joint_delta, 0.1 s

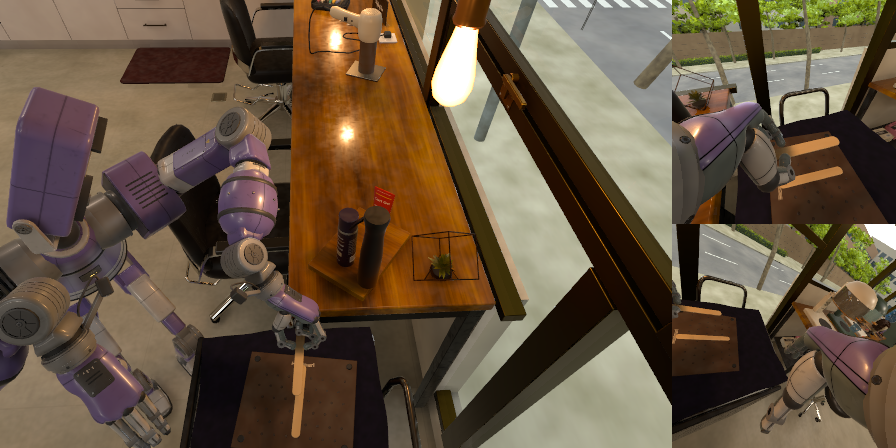R joints 151 32 -78 97 -98 98 -116, 540 -75 217, 0 0 -100, 100 0 0, 96, tips 15 -12 123, 21 106 124, 4 106 125, -13 107 122. L joints -6 137 43 110 71 -53 126, 623 190 96, 35 -38 -85, -73 -68 0, 6, tips 18 -32 107, 19 -60 108, 6 -45 63, -10 -43 56. Torso joints 296. Camera 887 -27 891, -42 50 -76, 75 66 2

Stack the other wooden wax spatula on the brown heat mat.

R500500500500501500500500 L390502546477408523527494t500495497i501508495m500500500r500500500
